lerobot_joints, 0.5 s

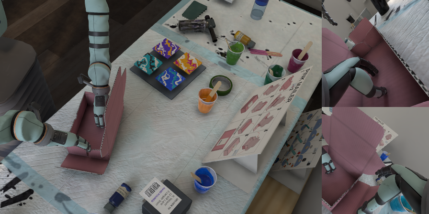R joints 97 82 -107 124 63 -40 91, 473 -222 179, -5 21 -98, 99 13 -2, 81, tips 13 -13 102, 18 89 104, 3 89 105. L joints 99 25 -127 86 8 -2 96, 467 -16 15, 0 0 -100, -33 94 0, 40, tips 12 -13 104, 18 -65 105, 3 -66 105. Torso joints 247. Base. Camera 818 -623 1089, -11 56 -82, 96 26 5
{"right_j1.pos": 97.2, "right_j2.pos": 82.4, "right_j3.pos": -107.3, "right_j4.pos": 123.6, "right_j5.pos": 63.1, "right_j6.pos": -40.2, "right_j7.pos": 91.2, "right_grip.pos": 100, "right_thumb_x.pos": 12.8, "right_thumb_y.pos": -13.1, "right_thumb_z.pos": 102.1, "right_index_x.pos": 17.9, "right_index_y.pos": 88.6, "right_index_z.pos": 104.2, "right_middle_x.pos": 3.4, "right_middle_y.pos": 89.0, "right_middle_z.pos": 104.7, "left_j1.pos": 98.6, "left_j2.pos": 24.8, "left_j3.pos": -127.0, "left_j4.pos": 86.3, "left_j5.pos": 8.3, "left_j6.pos": -2.4, "left_j7.pos": 96.4, "left_grip.pos": 50, "left_thumb_x.pos": 12.2, "left_thumb_y.pos": -12.8, "left_thumb_z.pos": 104.4, "left_index_x.pos": 17.6, "left_index_y.pos": -65.1, "left_index_z.pos": 105.1, "left_middle_x.pos": 3.4, "left_middle_y.pos": -66.2, "left_middle_z.pos": 104.9, "t1.pos": 247.5, "forward.pos": 0.0, "left.pos": 0.0, "turn_left.pos": 0.0}

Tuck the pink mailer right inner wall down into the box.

{"right_j1.pos": 100.5, "right_j2.pos": 82.7, "right_j3.pos": -127.1, "right_j4.pos": 107.4, "right_j5.pos": 64.0, "right_j6.pos": 5.3, "right_j7.pos": 69.7, "right_grip.pos": 77, "right_thumb_x.pos": 12.8, "right_thumb_y.pos": 1.2, "right_thumb_z.pos": 104.7, "right_index_x.pos": 17.8, "right_index_y.pos": 73.9, "right_index_z.pos": 105.4, "right_middle_x.pos": 3.5, "right_middle_y.pos": 73.7, "right_middle_z.pos": 105.0, "left_j1.pos": 97.9, "left_j2.pos": 24.8, "left_j3.pos": -126.9, "left_j4.pos": 85.9, "left_j5.pos": 8.0, "left_j6.pos": -2.6, "left_j7.pos": 96.2, "left_grip.pos": 52, "left_thumb_x.pos": 15.3, "left_thumb_y.pos": -12.8, "left_thumb_z.pos": 104.4, "left_index_x.pos": 17.0, "left_index_y.pos": -67.1, "left_index_z.pos": 105.6, "left_middle_x.pos": 3.4, "left_middle_y.pos": -67.8, "left_middle_z.pos": 105.9, "t1.pos": 245.0, "forward.pos": 0.0, "left.pos": 0.0, "turn_left.pos": 0.0}
